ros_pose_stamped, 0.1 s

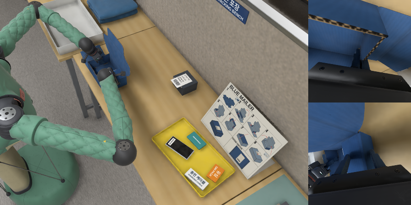R 680 -30 80, 44 46 -77, 3 -87 -50, 60. L 677 198 29, 40 2 -92, -5 100 0, 2. Base. Camera 285 -1200 1421, 30 53 -79, 87 -49 1
right_pose: {position: {x: 0.6799, y: -0.0304, z: 0.0800}, orientation: {x: -0.940, y: 0.043, z: -0.223, w: 0.256}}
right_gripper: {position: 0.0598}
left_pose: {position: {x: 0.6770, y: 0.1978, z: 0.0290}, orientation: {x: -0.023, y: 0.978, z: 0.007, w: 0.206}}
left_gripper: {position: 0.0022}
base: {forward: 0.0000, left: 0.0000, turn_left: 0.000}

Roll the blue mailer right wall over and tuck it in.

right_pose: {position: {x: 0.6788, y: -0.0285, z: 0.0715}, orientation: {x: -0.958, y: 0.022, z: -0.230, w: 0.173}}
right_gripper: {position: 0.0448}
left_pose: {position: {x: 0.6770, y: 0.1977, z: 0.0195}, orientation: {x: -0.018, y: 0.978, z: 0.007, w: 0.209}}
left_gripper: {position: 0.0000}
